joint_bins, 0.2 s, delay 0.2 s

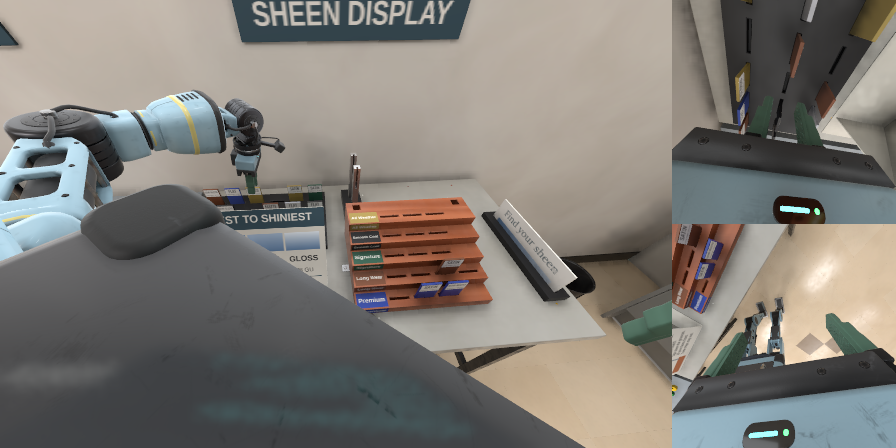R joints 114 56 -80 126 -68 103 -107, 317 -235 344, 0 0 -100, 1 -100 0, 110. L joints 105 74 -106 85 -94 88 -42, 406 570 158, -10 13 -99, -79 -61 0, 31. Torso joints 515. Base. Head 33 47. Camera 81 44 589, 57 38 -73, 55 -83 0

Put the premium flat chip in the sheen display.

129 128 128 128 128 128 128 255 131 121 112 89 136 116 97 72 128 128 128 128 128 128
